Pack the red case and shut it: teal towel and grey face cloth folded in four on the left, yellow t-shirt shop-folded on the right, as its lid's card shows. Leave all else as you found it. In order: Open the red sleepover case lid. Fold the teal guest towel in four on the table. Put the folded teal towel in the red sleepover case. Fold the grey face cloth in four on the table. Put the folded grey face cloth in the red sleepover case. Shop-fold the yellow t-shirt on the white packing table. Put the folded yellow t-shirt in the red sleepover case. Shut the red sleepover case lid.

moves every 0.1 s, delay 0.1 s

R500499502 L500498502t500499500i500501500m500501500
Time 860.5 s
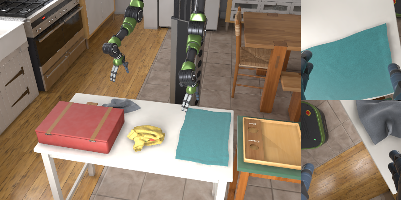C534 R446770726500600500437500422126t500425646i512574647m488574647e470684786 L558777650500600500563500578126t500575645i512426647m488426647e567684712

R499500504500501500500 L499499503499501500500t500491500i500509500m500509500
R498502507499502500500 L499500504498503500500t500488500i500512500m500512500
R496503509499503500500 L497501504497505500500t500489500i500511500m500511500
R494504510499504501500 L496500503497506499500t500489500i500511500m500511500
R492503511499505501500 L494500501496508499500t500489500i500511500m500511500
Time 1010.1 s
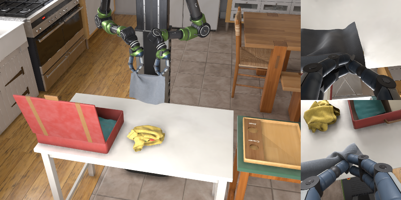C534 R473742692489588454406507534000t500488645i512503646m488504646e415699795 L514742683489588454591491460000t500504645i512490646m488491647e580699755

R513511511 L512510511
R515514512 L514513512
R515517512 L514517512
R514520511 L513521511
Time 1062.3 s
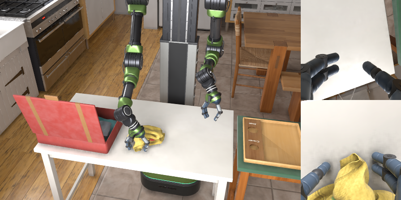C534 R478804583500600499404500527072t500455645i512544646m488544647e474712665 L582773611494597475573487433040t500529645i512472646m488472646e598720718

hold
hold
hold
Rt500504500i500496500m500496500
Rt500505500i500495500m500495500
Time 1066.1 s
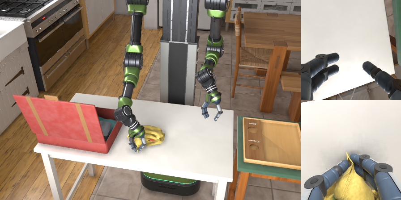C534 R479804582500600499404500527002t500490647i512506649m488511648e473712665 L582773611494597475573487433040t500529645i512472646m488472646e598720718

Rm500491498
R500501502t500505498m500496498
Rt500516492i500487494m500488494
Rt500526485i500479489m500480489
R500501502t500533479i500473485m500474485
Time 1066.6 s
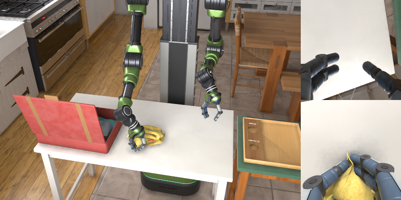C534 R478804582500600499404500527000t500490646i512506647m488507647e473712665 L582773611494597475573487433040t500529645i512472646m488472646e598720718

R500501502
R500501502
hold
hold
hold
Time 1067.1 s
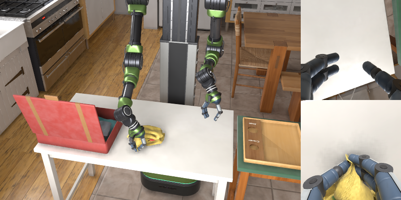C534 R478804583500600499404500527000t500492645i512504647m488506647e473712665 L582773611494597475573487433040t500529645i512472646m488472646e598720718

R500502501
hold
R500501501
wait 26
R500500501 L500498501
R500494501e500491498 L500492501e500492501
R500485501e500482498 L500483501e500483501
R500474501e500475500 L500473501e500475500
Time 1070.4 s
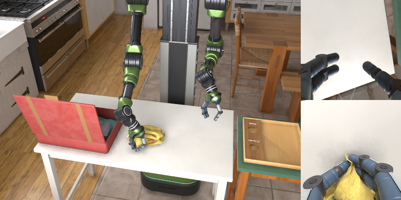C534 R478804583500600500404500527000t500492645i512504647m488506647e473712665 L582772611494597475573487433040t500529645i512472646m488472646e598719718

R500465501e500473503 L500466501e500471500
R500463502e500472503 L500464501e500470500
R500465502e500470501 L500465501e500470500
R500467501e500469499 L500468501e500469500
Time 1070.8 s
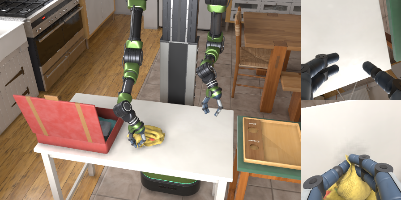C534 R478795583500600500404500527000t500492645i512504647m488506647e474704666 L582763611494597475573487433040t500529645i512472646m488472646e599712719

R500469500e500468498 L500470501e500469500
R500469500e500468498 L500470501e500470500
R500473500e499467496 L500474501e500470500
R500480501e499471494 L500480501e500474500
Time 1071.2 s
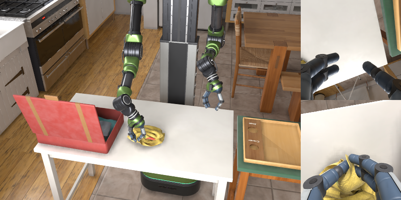C534 R478786583500600499404500527000t500492645i512504647m488506647e474695666 L582754611494597475573487433040t500529645i512472646m488472646e599702719

L500489501
hold
hold
hold
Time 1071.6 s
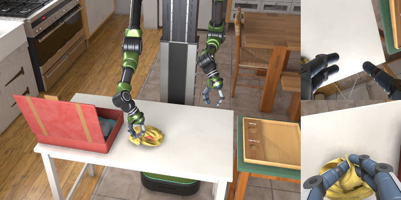C534 R478781583500600500404500527000t500492645i512504647m488506647e473688665 L582749611495597475573487433040t500529645i512472646m488472646e599696718

hold
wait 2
R501494503498500500500
R503489505496500501500
R505481508493500502500
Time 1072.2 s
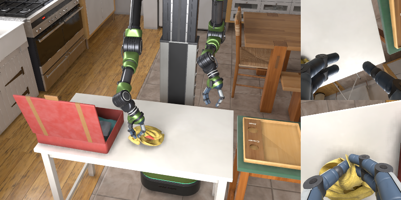C534 R478781583500600499404500527000t500492645i512504647m488506647e473688665 L582749611494597475573487433040t500529645i512472646m488472646e599696718

R508473511490500502500
R509465514487500503500
R511459516485500503500
R512455517484499504500
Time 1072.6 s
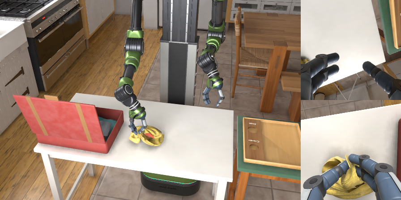C534 R480774585498600490404501527000t500492645i512504647m488506647e476694677 L582749611494597475573487433040t500529645i512472646m488472646e599696718

R513453516483499504500
R512452515483500504500t500530481
R512452514483500504500
R513453513483500504500
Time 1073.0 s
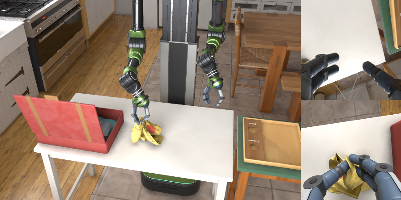C534 R484761589494596473403501526000t500492645i512504647m488506647e479699694 L582749611494597475573487433040t500529645i512472646m488472646e598696718

R512453512482500504500
R512453512482500504500
R512452511482500504500
R513453511482500504500
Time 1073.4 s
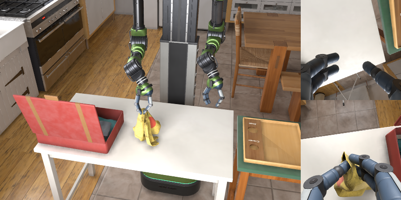C534 R488745592489588454403502526000t500493645i512505647m488507647e481701710 L582749611494597475573487433040t500529645i512472646m488472646e598696718

R513453510482500504500
R512456509483500504500
R510460508485500504500
R508468506488500503500
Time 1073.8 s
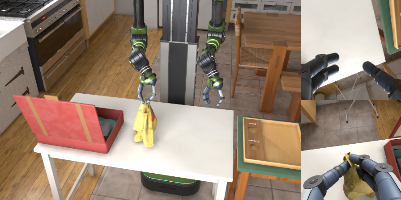C534 R491732594486579441403502525000t500493645i512505647m488507647e481701717 L582749611494597475573487433040t500529645i512472646m488472646e598696718

R506476505490500502500
R504484503
hold
hold
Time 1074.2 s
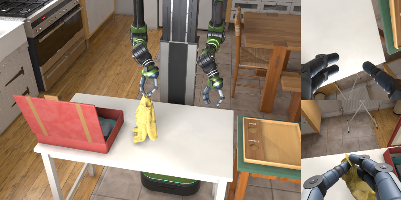C534 R493724596484572432403502525000t500493645i512505647m488507647e480701722 L582749611494597475573487433040t500529645i512472646m488472646e598696718

hold
hold
hold
hold
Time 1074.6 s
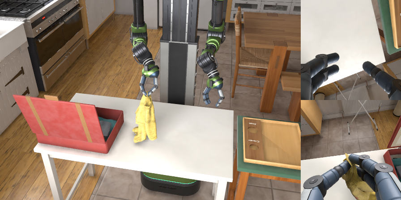C534 R493723596484571431403502525000t500493645i512505647m488507647e480701723 L582749611494597475573487433040t500529645i512472646m488472646e598696718

hold
hold
hold
hold
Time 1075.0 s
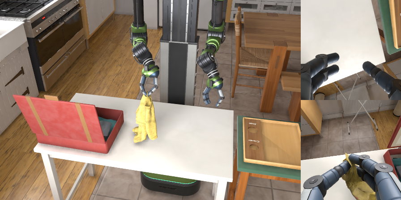C534 R493723596484571431403502525000t500493645i512505647m488507647e480701723 L582749611494597475573487433040t500529645i512472646m488472646e598696718

hold
hold
hold
hold
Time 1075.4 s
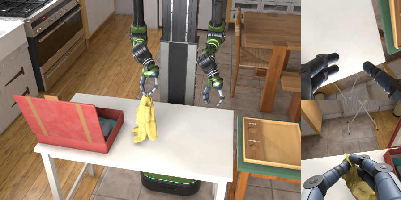C534 R493723596484571431403502525000t500493645i512505647m488507647e480701723 L582749611494597475573487433040t500529645i512472646m488472646e598696718

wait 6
R501494501497500501500
R503488502494500501500
R506477502490500502500
R508468503486500503500
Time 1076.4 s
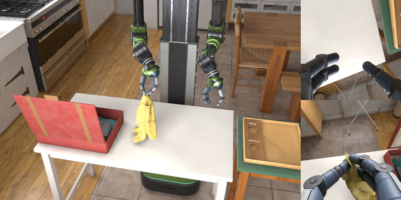C534 R494722596484569430403502525000t500493645i512505647m488507647e480701723 L582749611494597475573487433040t500529645i512472646m488472646e598696718

R510461503484500504500
R512457502482500504500
R512455502482500504500
R513454501482500504500
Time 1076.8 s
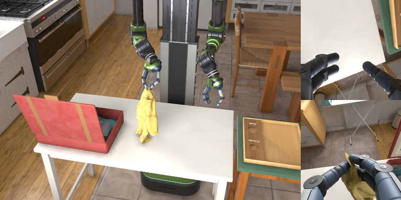C534 R496711596481558420403503525000t500493645i512505647m488507647e479700728 L582749611494597475573487433040t500529645i512472646m488472646e598696718

R512453500482500504500
R512454499482500504500
R512454499483500504500
R513454499483500504500
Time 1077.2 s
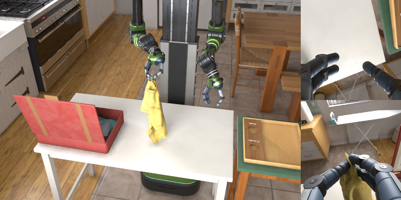C534 R500697595479541411403503524000t500493645i512504647m488507647e477700730 L582749611494597475573487433040t500529645i512472646m488472646e598696718

R513455499485500504500
R512458499486500503500
R510464499488500503500
R508472500491500502500
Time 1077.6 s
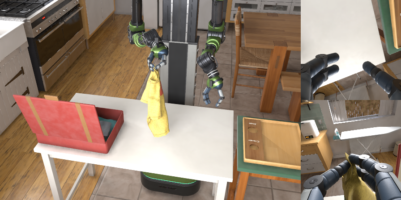C534 R504683595478525406403503524000t500493645i512504647m488507647e476700729 L582749611494597475573487433040t500529645i512472646m488472646e598696718

R505482500
hold
R501496501498500500500
hold
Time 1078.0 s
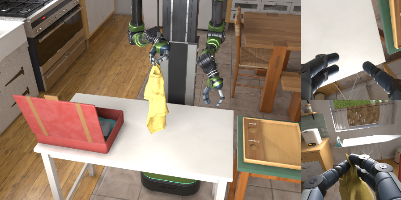C534 R506676594477518404403503524000t500493645i512504647m488507647e476700727 L582749611494597475573487433040t500529645i512472646m488472646e598696718

hold
hold
hold
hold
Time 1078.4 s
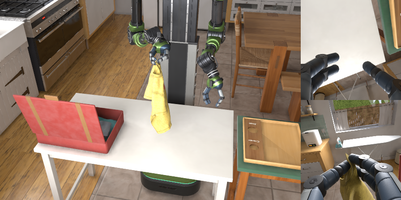C534 R506676594477517404403503524000t500493645i512504647m488507647e476700727 L582749611494597475573487433040t500529645i512472646m488472646e598696718

hold
hold
hold
hold
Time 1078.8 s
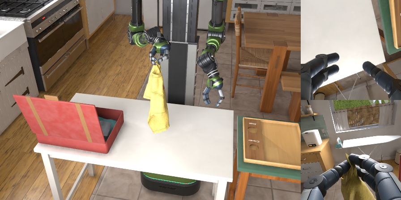C534 R506676594477517404403504524000t500493645i512504647m488507647e476700727 L582749611494597475573487433040t500529645i512472646m488472646e598696718

hold
hold
hold
hold
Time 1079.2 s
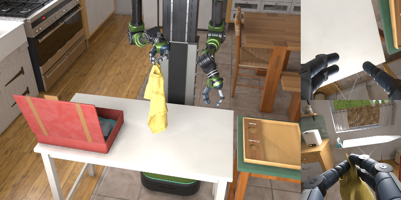C534 R506676594477517404403504524000t500493645i512504647m488507647e476700727 L582749611494597475573487433040t500529645i512472646m488472646e598696718

hold
hold
hold
hold
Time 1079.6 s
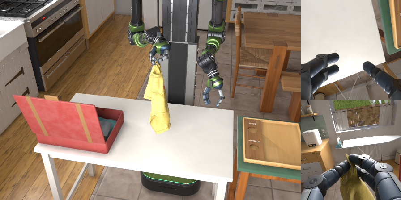C534 R506676594477517404403504524000t500493645i512504647m488507647e476700727 L582749611494597475573487433040t500529645i512472646m488472646e598696718

hold
hold
hold
hold
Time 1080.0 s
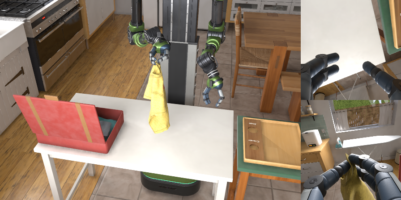C534 R506676594477517404403504524000t500493645i512504647m488507647e476700727 L582749611494597475573487433040t500529645i512472646m488472646e598696718

hold
hold
hold
hold
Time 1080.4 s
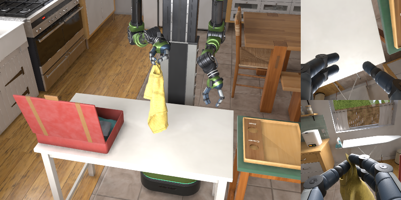C534 R506676594477517404403504524000t500493645i512504647m488507647e476700727 L582749611494597475573487433040t500529645i512472646m488472646e598696718

hold
hold
hold
hold
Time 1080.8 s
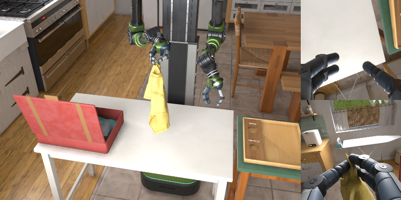C534 R506676594477517404403504524000t500493645i512504647m488507647e476700727 L582749611494597475573487433040t500529645i512472646m488472646e598696718

hold
R502499500501501500500 L500498501498500501500t500505500i500495500m500495500
R503499498501502501500 L499497501496499501500t500513500i500487500m500486500
R507499496502503502500 L498495502494498502500t500521500i500479500m500479500
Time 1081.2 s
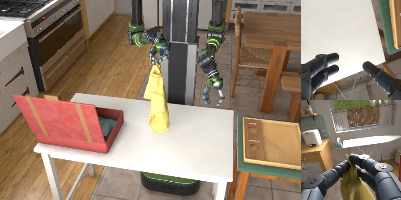C534 R506676594477517404403503524000t500493645i512504647m488507647e476700727 L582749611494597475573487433042t500530645i512471646m488471646e598696718

R509500495503505502500 L497493502492497503500t500525500i500475500m500475500
R513500493504507503500 L496491503490496504500t500518500
R515499491504509503500 L495490504488495505500
R517499490505510503500 L494488504487495506500
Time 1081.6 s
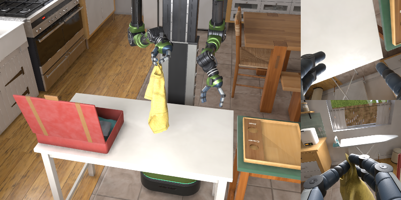C534 R508676592471520406404500529000t500493645i512504647m488507647e477701721 L581747611492594467576484437096t500557645i512444647m488444647e601694722

R518498489505511503500 L493488504486495507500
R518498489505511503500 L493487504485495507500
R518498489505511502500 L492487504485495507500
R517499489505511502500 L491487504485495507500
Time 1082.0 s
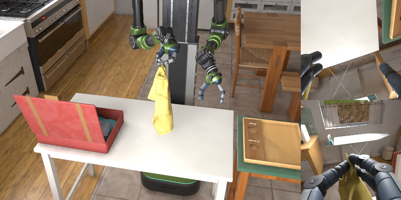C534 R513676589462523410408496538000t500493645i512504647m488507647e481701713 L579744611489588455580481443099t500559645i512442646m488443646e605692726

R517499489506511502500 L491487505486495507500
R517499489506512502500 L490487505486495507500
R517498489506512502500 L490487505485495508500
R518498489505512502500 L489486504485495508500
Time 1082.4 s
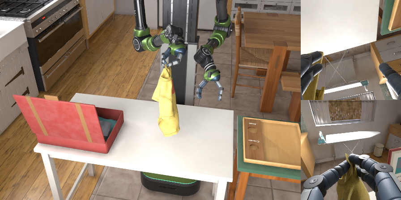C534 R518676585451527417413491548000t500493645i512505647m488507647e487701703 L576740612486580441584479451099t500559645i512442646m488443646e612689728

R518498489505512502500 L489486505485495508500
R518499490505512502500 L488486505485496508500
R517499490505512502500 L487486505486496508500
R517499490505512502500 L486486505486496508500
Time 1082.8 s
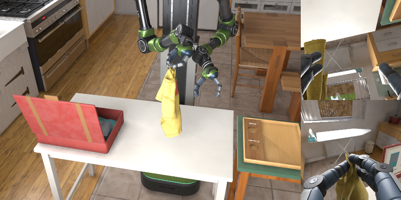C534 R524676581439530427421485560000t500493645i512505647m488507647e498697692 L572735613483566427589479460099t500559645i512442646m488443646e621687726

R516498490505512502500 L486486504486496508500
R516498490506512501500 L485486504486496508500
R516498490506512501500 L485486503486497508500
R516498490506512500500 L483486502485497508500
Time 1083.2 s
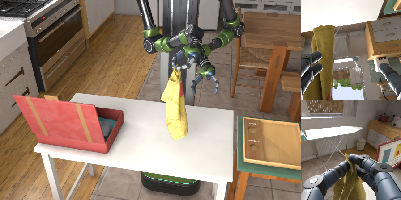C534 R528676579431532435428481567000t500493645i512505647m488507647e505694685 L569731614481555419592481466099t500559645i512442646m488443646e626687721

R516498490505512500500 L482486502485498508500
R515498490505512500500 L481487502486498509500
R514498490505512500500 L481487502486498509500
R514499491505512500500 L481487501486498509500
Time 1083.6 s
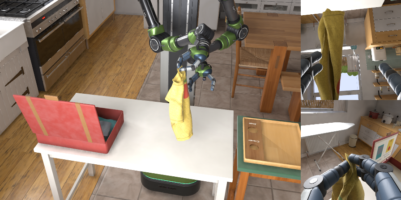C534 R533676575423535447438476574000t500493645i512505647m488507647e513688677 L564727614479541411594484471099t500559645i512442646m488443646e630688714

R514499491505512500500 L480487500486498509500
R514499491505512500500 L480486500486499510500
R514498491505512499500 L479486499486499510500
R513499491505512499500 L479487500486499510500
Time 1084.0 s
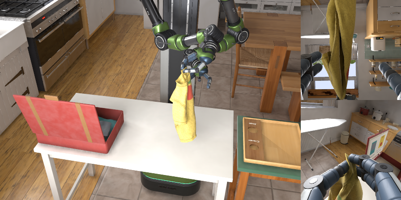C534 R538676572416538460449471581000t500493645i512505647m488507647e522679667 L558722613478523405596490475099t500559645i512442646m488443646e628691706

R512498492505512499500 L479487499486499509500
R511498493504511499500 L481489500488499508500
R509498495504509499500 L483490500489500507500
R507498496503507499500 L487492500492500506500
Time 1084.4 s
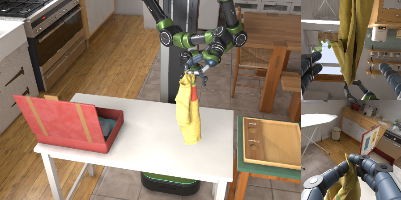C534 R542676569413540472458468585000t500493645i512505647m488507647e527672662 L552718613477509403597496477099t500559645i512442646m488443646e625693703

R505498498502506499500 L489493500494500505500
L493496501496500503500
hold
hold
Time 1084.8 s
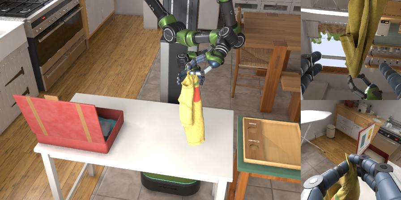C534 R544676568411541479464466587000t500493645i512505647m488507647e530666658 L549716612477501403597500477099t500559645i512442646m488443646e622694701

hold
L499499501
hold
hold
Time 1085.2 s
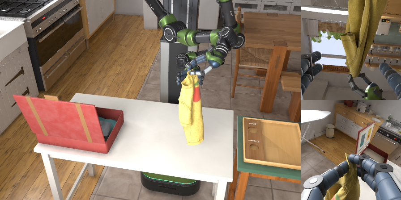C534 R544676568411541480464466587000t500493645i512505647m488507647e531665658 L549716612477500403597500477099t500559645i512442646m488443646e622694700

hold
L498499502
R498499502
hold
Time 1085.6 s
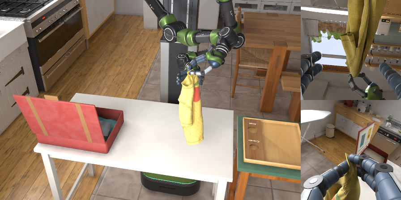C534 R544676568411541480464466587000t500493645i512505647m488507647e531665658 L549716612477500403597500477099t500559645i512442646m488443646e622694700

hold
hold
hold
hold
